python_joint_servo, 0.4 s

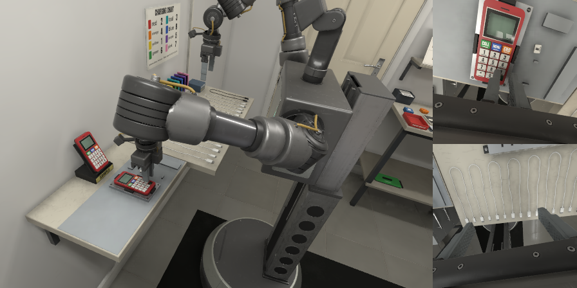R joints 162 12 -147 120 -30 47 -173, 420 -178 277, 0 0 -100, 0 -100 0, 110. L joints 113 32 -122 114 -64 11 -15, 486 244 48, 0 0 -100, -6 -100 0, 17. Torso joints 673. Base. Camera 207 790 645, 10 -80 -59, -96 -22 14
right.servo_j([2.821, 0.207, -2.557, 2.087, -0.515, 0.818, -3.012])
right.gripper.move(0.110)
left.servo_j([1.981, 0.556, -2.135, 1.987, -1.124, 0.183, -0.261])
left.gripper.move(0.017)
torso.move(0.673)
base.move(0.000, 0.000, 0.000)

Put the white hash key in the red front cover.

right.servo_j([2.822, 0.205, -2.555, 2.088, -0.515, 0.819, -3.008])
left.servo_j([1.912, 0.395, -2.115, 1.758, -1.112, 0.240, -0.166])
